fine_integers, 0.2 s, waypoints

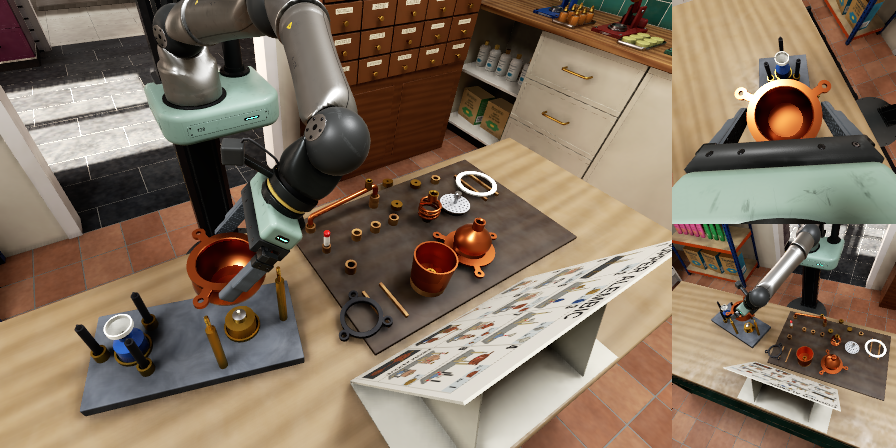R 694 -124 194, -18 -64 -74, -96 26 1, 105. Base. Camera 1053 -181 588, -61 39 -69, 51 86 4
69383,-12432,19434,15183,-19789,5724,10482,0,0,0

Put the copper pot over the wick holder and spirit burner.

69370,-12534,17236,15157,-19824,5682,9464,2,-1,-1
